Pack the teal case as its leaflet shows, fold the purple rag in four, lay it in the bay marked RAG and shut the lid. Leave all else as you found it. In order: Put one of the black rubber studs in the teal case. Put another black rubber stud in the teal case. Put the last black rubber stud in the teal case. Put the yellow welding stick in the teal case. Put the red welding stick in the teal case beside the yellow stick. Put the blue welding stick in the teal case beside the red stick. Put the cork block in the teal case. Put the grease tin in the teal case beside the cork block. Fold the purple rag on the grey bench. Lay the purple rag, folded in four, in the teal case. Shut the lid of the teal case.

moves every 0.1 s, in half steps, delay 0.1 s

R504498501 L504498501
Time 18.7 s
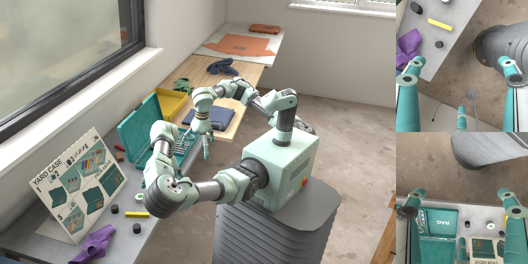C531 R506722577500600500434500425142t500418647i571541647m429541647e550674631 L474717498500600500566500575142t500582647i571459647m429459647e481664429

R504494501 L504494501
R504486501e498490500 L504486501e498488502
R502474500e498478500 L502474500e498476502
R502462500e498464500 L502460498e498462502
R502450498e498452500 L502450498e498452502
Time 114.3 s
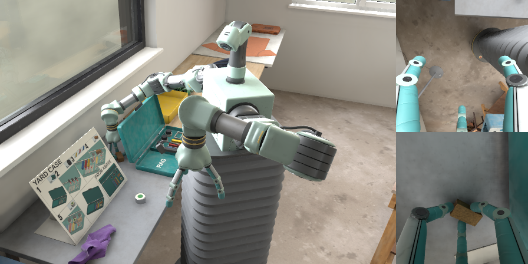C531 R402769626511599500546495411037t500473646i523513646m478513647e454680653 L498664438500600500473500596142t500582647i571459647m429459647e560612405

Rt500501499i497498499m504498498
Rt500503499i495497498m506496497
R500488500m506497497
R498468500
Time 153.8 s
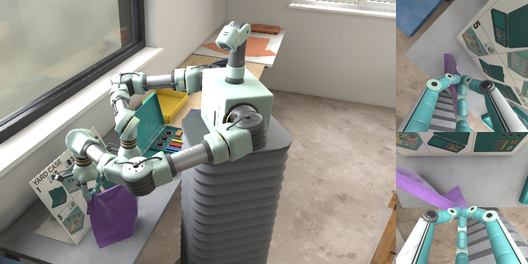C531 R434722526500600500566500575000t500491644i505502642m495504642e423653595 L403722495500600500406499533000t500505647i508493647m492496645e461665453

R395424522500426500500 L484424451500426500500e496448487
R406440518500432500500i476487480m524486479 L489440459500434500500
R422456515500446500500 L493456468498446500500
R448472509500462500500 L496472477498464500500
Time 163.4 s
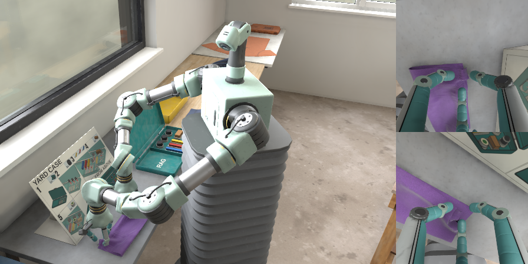C531 R430770529500600500530500596042t500470646i524514646m476514646e429680593 L414770486499600500400499492042t500529646i525486646m475486646e473691450

Lt500501500i502499500m499499500
R502494500 L502494502
R502478500 L502476500t500499500
R502460500498504500500 L506458499500498500500
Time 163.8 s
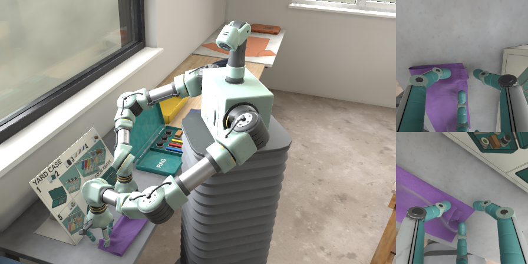C531 R431769529500600500530500596050t500467647i528516646m472516646e429680593 L414769486499600500400499492050t500533646i529484646m471483646e473691450

R495446503498520500500 L519446493500492500500
R490448508500540500500 L537448486500486500500
R484464511500560498500 L552464479500478502500
R480480513500572498500 L561480474502474502500
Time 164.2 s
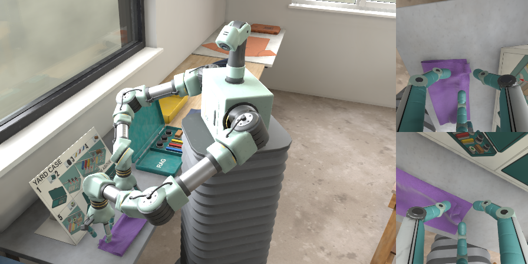C531 R429762530500600500542500591050t500467647i528516646m472516646e428677595 L417762485499600500401499487050t500533646i529484646m471483646e474688446

R480494513501580496500 L567494475502470502500
R479498506500582498500 L569498479502468500500
R481498495500582498500 L564498491502468500500
R483498483500582498500 L562498505502470500500e529506471
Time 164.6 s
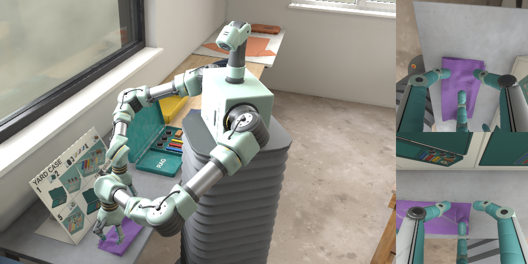C531 R425761531502600499580499560050t500467647i528516646m472517646e429680598 L429761480498600501405498468050t500533646i529484646m471483646e483690435

R486498465501580496500 L559498522502470502500e519504483
R490498452501580496500 L557498536502470502500e508500491
R491498434502580498500 L554498552502470502500e499504504
R495498424502582498500 L550498561502470500500e490502512
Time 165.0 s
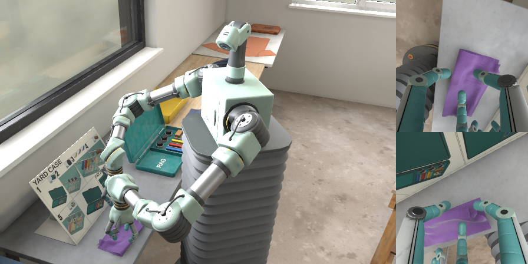C531 R423761526503600499597497523050t500467647i528516646m472517646e430683595 L437761484496600501411497455050t500533646i529484646m471483646e486690432

R498498418502578498500 L549498567502470500500e482504521
R499496425502572498500 L546498565502472500500e480500523
R498498439502558498500 L537498555502478500500e480500521
R500496455500544498500 L527498541502484500500e485498516
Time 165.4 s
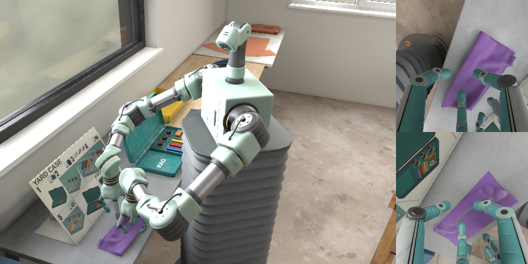C531 R422761511504600499597496476050t500467647i528516646m472517646e433687580 L445761495496600502421498439050t500533646i529484646m471483646e483690435

R500498476
R502498490500512500500 L508498512500496500500
hold
hold
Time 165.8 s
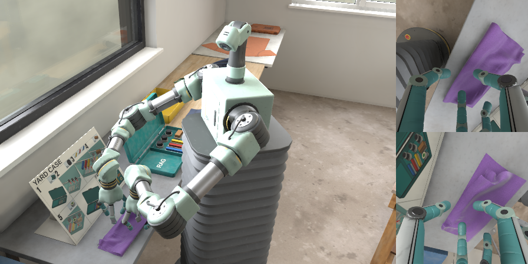C531 R422761508504600499594495465050t500467647i528516646m472517646e434688576 L447761498496600502423498436050t500533646i529484646m471483646e482690436

hold
hold
hold
R502496502
R501496504 L500498502
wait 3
R502500500 L502500502
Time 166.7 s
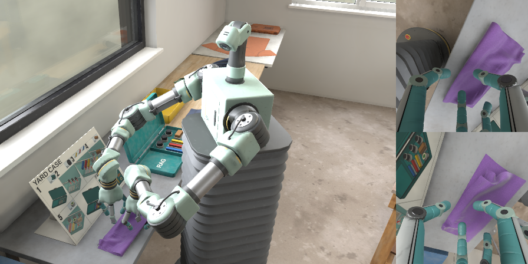C531 R422761508504600499594496465050t500467647i528516646m472517646e434688577 L447761498496600502423498436050t500533646i529484646m471483646e482690436

R502510502 L504510503
R502524502 L505524505
R501542504 L505542505
R501552504 L505552505500502500500
R501552504500502500500 L505552505
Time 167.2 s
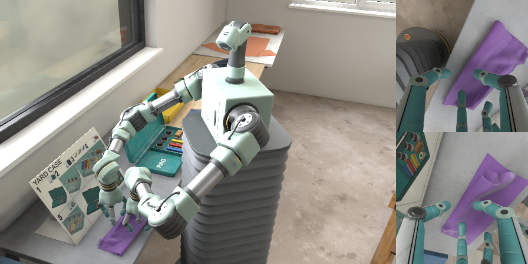C531 R422765508504600499594495465050t500467647i528516646m472517646e436691576 L447766499496600502423498436050t500533646i529484646m471483646e483694438

R501544504 L503544505e502516513
R502526502 L504528503
R502512502 L502512502
Li500500501
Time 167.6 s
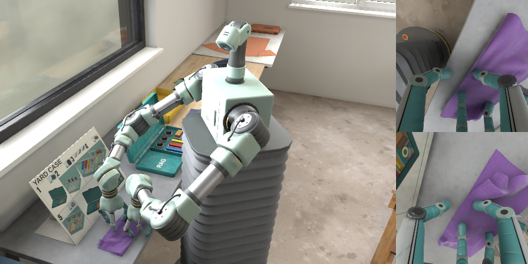C531 R421772509505600499593495465050t500467646i528516646m472517646e438694575 L448772499496600502422498437050t500533646i529484646m471483646e484696439

hold
hold
Rt500504500i496498500m504498500 L500504500500500502500t500495500i497501501m503502500
R504502501498500498500 L498504502
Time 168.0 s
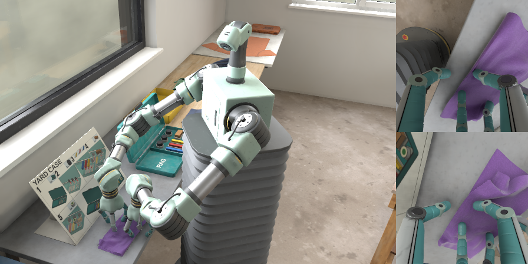C531 R421772509504600499593496464049t500467646i528516646m472517646e438694574 L448773499496600502422498437050t500533646i529484646m472483646e483695439

R506502501t500504500i496498500m504497500 Lt500495500m503502500
R508502501t500504500i496498500m504497500 L496506501501500504500t500495500m503502500
R508502501t500504500i496498500m504497500 Lt500495500i497502501m503502501
R508502501498500498500t500504500i496498500m504497500 L498506502t500495500i501499501m503502501
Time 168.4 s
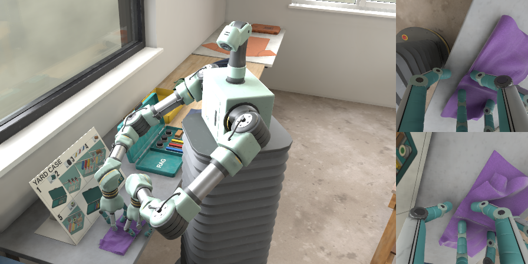C531 R422772509504600498593495465038t500472646i523513646m477513646e438694575 L447772499495600502422498437041t500525647i528484646m476486646e483695439

Rt500504500i496498500m504498500 L498506502t500495500m504502500
R506502499499500496500t500504500i496498500m504498500 L495506503t500495500m505503500
R506502499t500504500i496498500m504498500 L495506503501500504500t500495500m505503500
R508502499t500504500i496498500m504497500 Lt500495500i501499501m504503500
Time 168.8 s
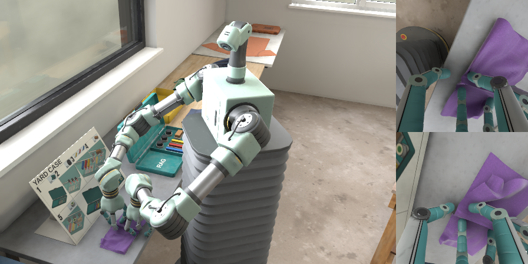C531 R422772508505600498593494465029t500476646i519511646m482511647e438694575 L446772500495600502422497437035t500519647i530483646m480488647e483695440

Rt500504500i496497500m504497500 L496506501t500495500m505503500
R508502501t500504500i496497500m504497500 Lt500495500i501499501m505503500
R508502501499500496500t500504500i496498500m504498500 L496506501501498504500t500495500m505503500
R508502501t500504500i496498500m504498500 Lt500495500m505503500
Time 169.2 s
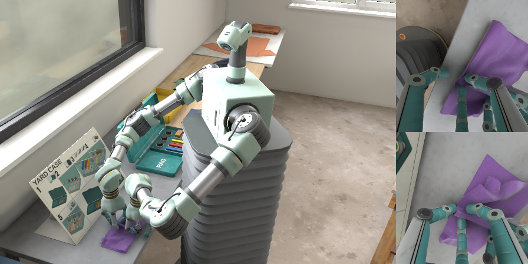C531 R423772508506600497593494465020t500480646i515508646m485508647e439694574 L446772500494600502422497437029t500514647i532482646m485491647e483695440

Rt500504500i496498500m504498500 L495506503t500495500i501500501m505503500
R508502501t500504500i496498500m505498500 L497508504501500504500t500494500i501500501m505503500
R506502501500500498500t500504501i495498500m505498500 L495508503t500494500i501499501m505504500
R506502501t500504501m502501500 L498508502501500506500t500494499m506504499
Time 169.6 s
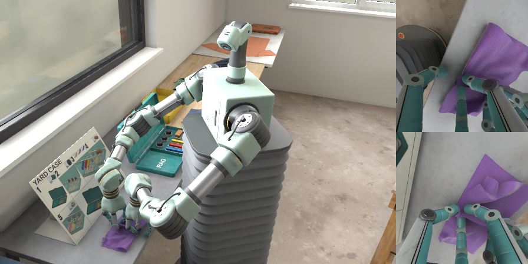C531 R424772508507600497593492465013t500485646i513506647m488505647e439695575 L445772500494600502423497437024t500508647i535481646m490493648e483695440

R506504503500500498500t500505500i498501499 L498508502501500504500t500493499i500499501m501503499
R504500503t500506499i498501499 L500506500t500492496i492504499m509508494
R504484503t500506499m502501499 L500490500t500481488i477513493m523516483
R503460505500504498500t500506500 L500466500502504502500t500473480i465520485m533522471
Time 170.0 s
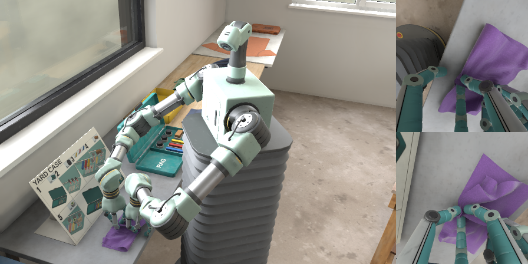C531 R424772508508600497593491465008t500491647i511506647m488506647e439694575 L445772500492600503423496437016t500504647i528484645m492491647e483696440

R505428509500514500500t500505500 L501432496500514502500t500472479i470517484m535524468
R510402514500528500500t500506500 L497404493500528502500t500472480i483510491m535525468
R516388523500542500500t500506499 L497388493500542502500t500472480i486505494m535526468
R521386534500550500500t500511493i487492492m514491492 L496386497500550500500
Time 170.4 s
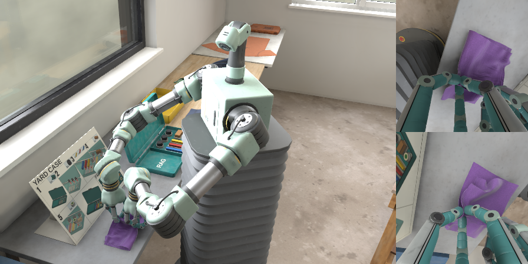C531 R425761509508600496590491456006t500495648i511507647m488508647e436691578 L444762499492600504417495444002t500502646i512496638m493490647e481691437

R526392549500554500500t500521485i474484481m527484481 L502390511500554500500t500471480i486505493m536527467
R532400562500554500500t500528478i466479470m535479470 L507398530500554500500t500471479i486505492m536527466
R537408577500552498500t500528479 L512408547498552500500m537528466
R542416584500550498500i468480471 L514416557498550500500t500471478i485506491m537528465
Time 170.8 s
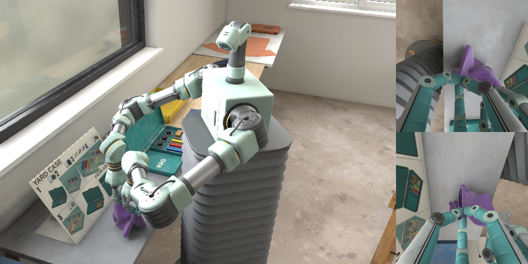C531 R429744516506600494573491432002t500496646i509506646m490507646e431685588 L444745501493600506404495471002t500502647i512496639m493489648e477677434

R539430578500542498500m534479471e500490573 L515430553498542500500
R532446560500532500500 L515446543500532498500m537529464
R520468536 L510468526500518498500
L506484513
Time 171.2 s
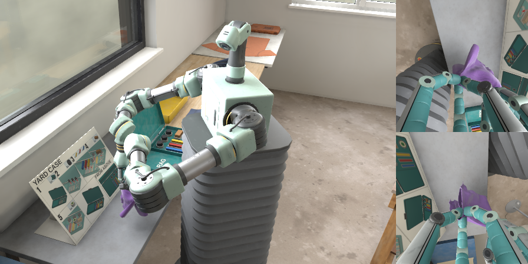C531 R435733528504600492555491417002t500496646i508506646m490507646e431682601 L446734510495600507400495494002t500502647i512495639m495488649e470669438

R506494503502502498500 L504494503
hold
R502498500
hold
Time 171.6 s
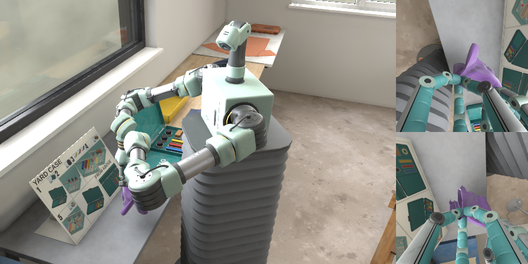C531 R435732529505600493553491416002t500496646i508506646m490507646e431682603 L447733510495600507400496496002t500502647i512495639m495488649e469667439

hold
hold
hold
hold
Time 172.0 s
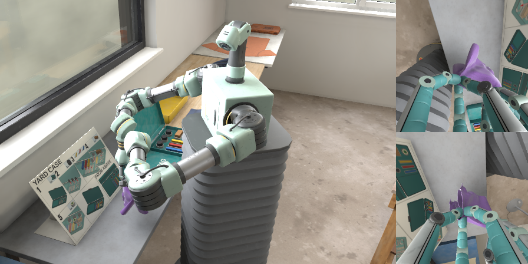C531 R435732529505600493553491416002t500496646i508506646m490507646e431682603 L447733510495600507400496496002t500502647i512495639m495488649e469667439

R502498498
hold
hold
hold
hold
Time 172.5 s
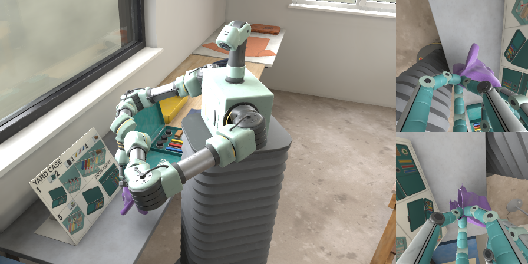C531 R435732529505600493553491416002t500496646i508506646m490507646e431682603 L447733510495600507400496496002t500502647i512495639m495488649e469667439

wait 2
B500501499
B500502493
B500503483
B500505470
B500507458
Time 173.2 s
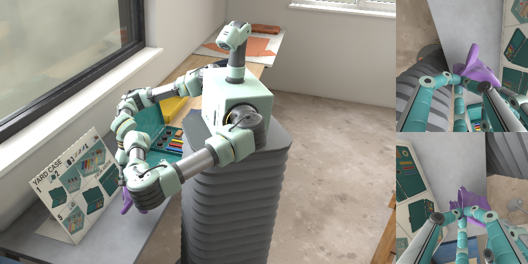C531 R435732531505600493551491414002t500496646i508506646m490507646e434682606 L446733512496600507400496498002t500502647i512495639m495488649e465667441

B500509447
B500510438
B500511430
B500512423
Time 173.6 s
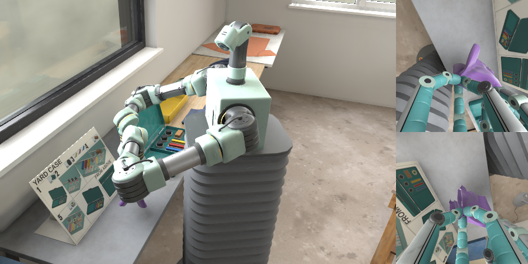C531 R435732544504600492537491408002t500496647i508506646m490507646e447682619 L443733523497600508401496514002t500502647i512495639m495488649e450667451

B500514418
Ri468482472 B500514416
B500514415
B500514417
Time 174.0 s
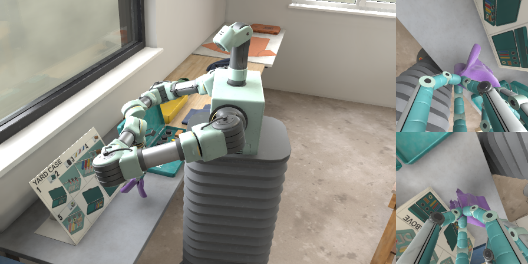C531 R439732560502600491518491402002t500495647i508504645m490507646e462682630 L442733538498600508406496533002t500502647i512495639m495488649e436667464

Lm536530463 B500514420
B501512425
L502498498502502500500i485507491 B501511431
R502498500 B500510439
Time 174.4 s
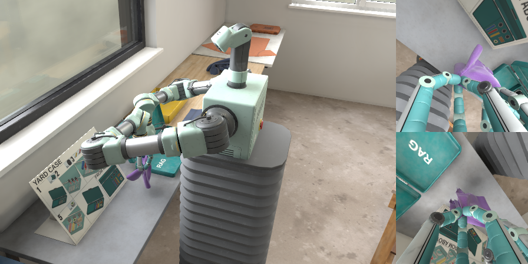C531 R447732578500600491493491401002t500495647i508504645m490507646e490682641 L445733556501600508417496556002t500501647i512495639m496488649e420667488

B499509449
B500506460
B500504472
B500502485
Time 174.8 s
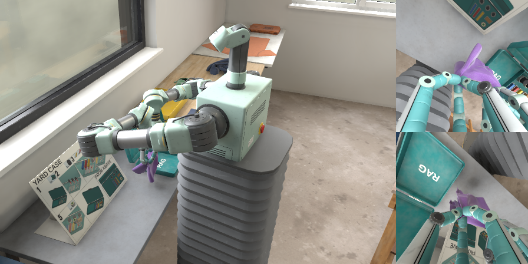C531 R454732587498600491480491402001t500495647i508504645m490508646e503682644 L449733566502600509426495567002t500501647i512495639m496488649e415668500

hold
hold
hold
hold
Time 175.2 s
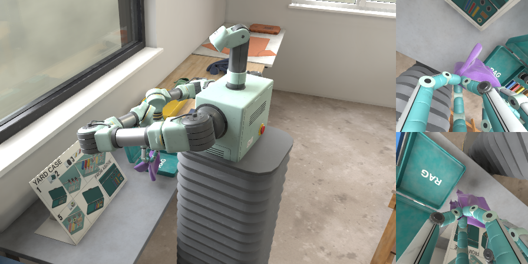C531 R455732588498600491478491403001t500495647i508504645m490508646e504682644 L449733567502600509427495568001t500501647i512495639m496488649e415668501

hold
hold
hold
hold
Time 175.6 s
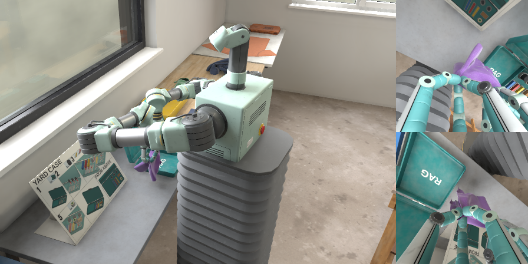C531 R455732588498600491478491403001t500495647i508504645m490508646e504682644 L449733567502600509427495568001t500501647i512495639m496488649e415668501

hold
hold
hold
hold
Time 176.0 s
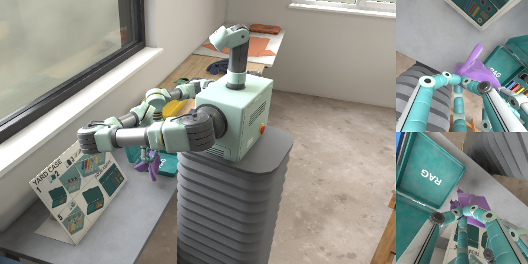C531 R455732588498600491478491403001t500495647i508504645m490508646e504682644 L449733567502600509427495568001t500501647i512495639m496488649e415668501

hold
hold
hold
hold
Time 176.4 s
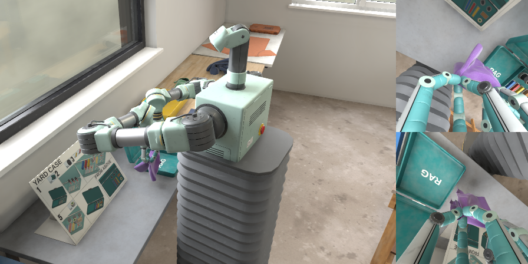C531 R455732588498600491478491403001t500495647i508504645m490508646e504682644 L449733567502600509427495568001t500501647i512495639m496488649e415668501

hold
hold
hold
hold
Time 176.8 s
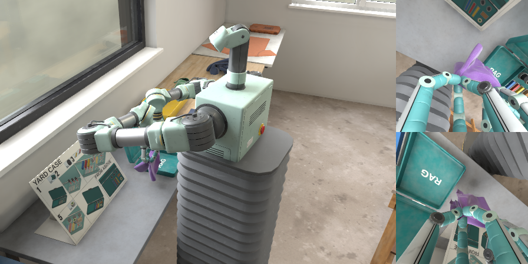C531 R455732588498600491478491403001t500495647i508504645m490508646e504682644 L449733567502600509427495568001t500501647i512495639m496488649e415668501

hold
hold
R519498509 L519498507
R541498519 L539498519
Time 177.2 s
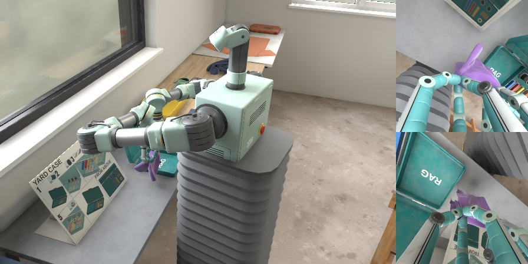C531 R455732588498600491478491403001t500495647i508504645m490508646e504682644 L449733567502600509427495568001t500501647i512495639m496488649e415668501

R574500539500502500500 L572500539500502500500
R600500554500504500500 L598500554
R619502565 L618502567500504500500
R628502569500504500500 L626502570500504500500
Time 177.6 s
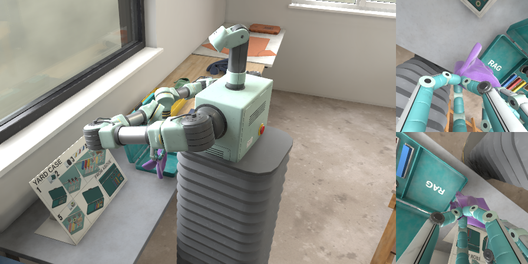C531 R469733596498600491477491403001t500495647i508504645m490508646e517682652 L463733575502600509428495569001t500501647i512495639m496488649e419670514

R630502569 L628502571
R630504567500504500500 L628502569500504500500
R629506567 L627504566
R623512564500504498500 L621512564502504500500
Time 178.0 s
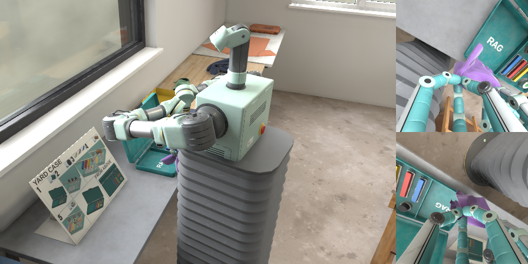C531 R487734606497600491475491404001t500495647i508504645m490508646e535681659 L481734585502600509429496570001t500501647i512495639m496488649e428672530

R609530553 L607530553
R588550542 L588552542
R560572527 L560572527
R533578518 L531578518
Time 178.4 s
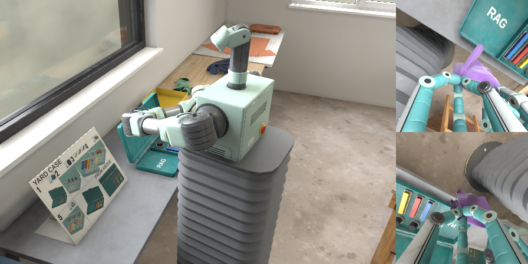C531 R506741616498600491474491404001t500495647i508504645m490508646e562678663 L500741595502600509430495571001t500501647i512495639m496488649e444679546

R492558511 L490560510
R454530508 L454532506
R428500506 L428502506
R418484504 L418484504
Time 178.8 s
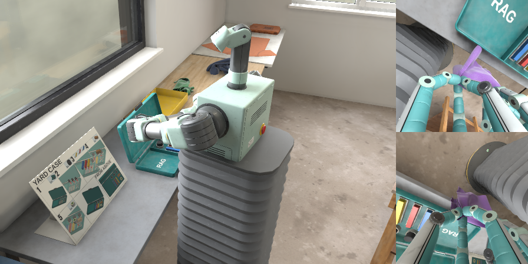C531 R502749618498600491474491404001t500495647i508504645m490508646e560682662 L495749597502600509430495571001t500501647i512495639m496488649e443683543

R414480503 L414480505
R414486505 L414486505
R413500509 L413500509
R414514514 L415514512
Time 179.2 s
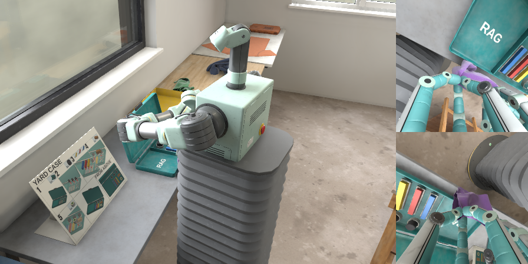C531 R489747619499600491474491404001t500495647i508504645m490508646e551683661 L483747598502600509430495571001t500501647i512495639m496488649e438680539

R418528516 L418528516
R422538519e440518482 L420538517
R424544519e445518480 L424544519
R426546520502500502500 L424548519
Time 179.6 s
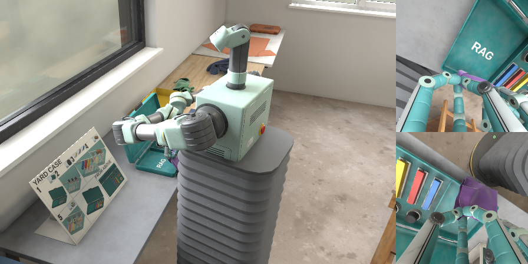C531 R474753623499600491474491404001t500495647i508504645m490508646e538686658 L468753602502600509430495571001t500501647i512495639m496488649e435681535

R426546520 L426548520
R426546520 L426548518
R428546518 L430544518
R434544517 L434544517
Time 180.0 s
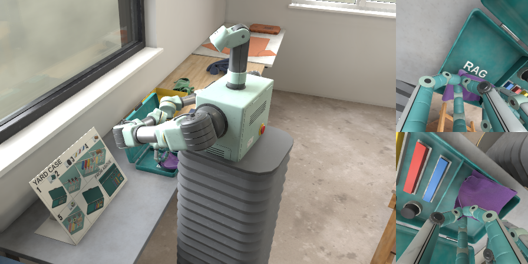C531 R462761626498600491474491404001t500495647i508504645m490508646e529690653 L455761605503600509430495571001t500501647i512495639m496488649e436684534

R443538514 L443538514
R455532513 L454532510
R470520507 L473520505
hold
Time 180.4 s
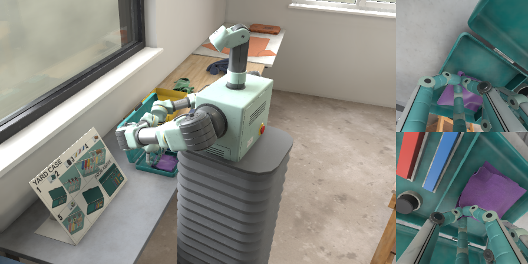C531 R454767629498600491474491404001t500495647i508504645m490508646e523692649 L447767608503600509430495571001t500501647i512495639m496488649e438686535

L496500499
L498498498
hold
hold
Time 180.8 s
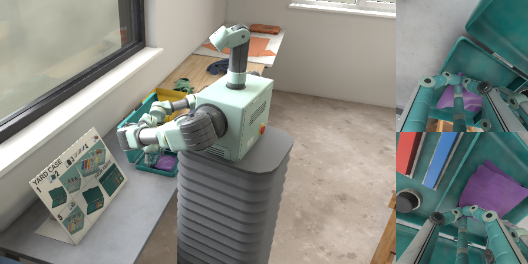C531 R453768629498600492474491404001t500495647i508504645m490508646e521693648 L446768608502600509430495571001t500501646i512495639m496488649e439687536

hold
hold
R500494498
hold
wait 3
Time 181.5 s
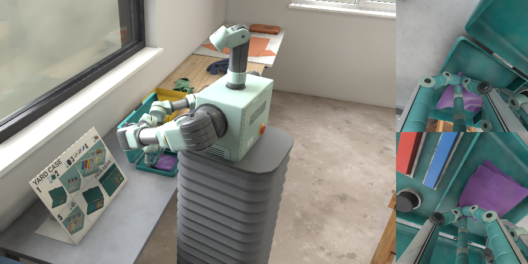C531 R452767629498600492474491404002t500495647i508504645m490508646e521693648 L446768608502600509430495571002t500501647i512495639m496488649e439687536

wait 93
Rt500525482i472484476m530481475 Lt500476482i487506493m531528468
Rt500508492i487493489m515489488 Lt500494492i495501500m514518484
Rt500487498i506504499m496501498 Lt500516499i506495506m491505496
Rt500481500i513509501m488505500 Lt500521500i509491508m482499498
Rt500480501i515511503m486508502 Lt500523502i511489507m480497500
Rt500489501i510507502m490506502 Lt500513501i506495503m487495501
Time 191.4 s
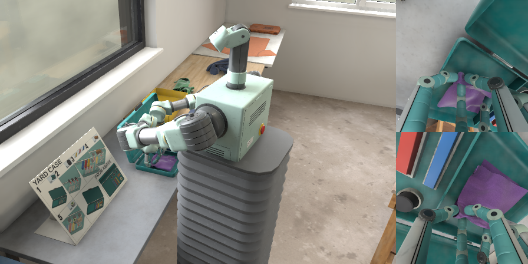C531 R452767629498600492474491404021t500481646i515509645m484509645e521693648 L446768608502600509430495571021t500518646i518490645m486491645e439687536

Rt500497500i504502501m497502501 L503496496t500504501m495497501
R501498496t500501500 Lt500499500
R501488496 L501486496
R501470496 L501468496t500499500m501500500
